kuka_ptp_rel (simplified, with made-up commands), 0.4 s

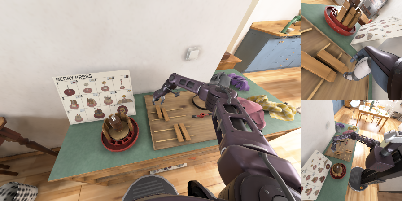R joints 77 35 -93 57 125 -63 -79, 565 -150 863, 0 0 -100, 3 100 0, 22, tips 13 15 105, 13 64 105, 5 36 62, -8 34 55, -17 33 50. Torso joints 664. Base. Camera 129 -18 1384, 67 -13 -74, -19 -98 0

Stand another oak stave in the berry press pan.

PTP_REL {A1 -2.44, A2 -4.44, A3 -1.11, A4 -8.85, A5 2.90, A6 -1.59, A7 -8.06}
GRIP(23.1)
